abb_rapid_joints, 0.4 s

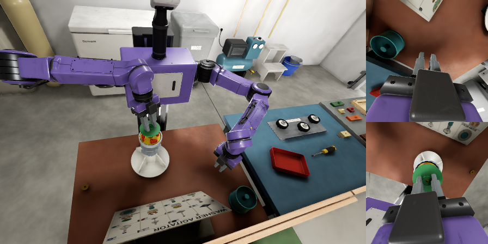R joints 134 48 81 132 -35 -97 82, 351 -90 311, 23 12 -97, 49 -87 1, 24. L joints 94 45 91 97 -49 -114 25, 525 184 183, 0 0 -100, -91 -42 0, 17. Torso joints 657. Base. Camera 761 -153 829, -59 29 -75, 28 95 15
T_ROB_R: MoveAbsJ [133.6,48.2,81.3,131.9,-35.3,-96.6,82.1], vmax, fine, tool0;
T_ROB_R: g_MoveTo 24.2;
T_ROB_L: MoveAbsJ [94.4,44.6,90.7,96.8,-48.9,-114.2,24.8], vmax, fine, tool0;
T_ROB_L: g_MoveTo 16.8;
Set_torso [657.5];
Set_base [0.0,0.0,0.0];

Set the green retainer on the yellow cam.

T_ROB_R: MoveAbsJ [133.1,48.1,81.2,132.1,-36.1,-95.8,82.1], vmax, fine, tool0;
T_ROB_R: g_MoveTo 22.8;
Set_base [0.1,0.0,0.0];
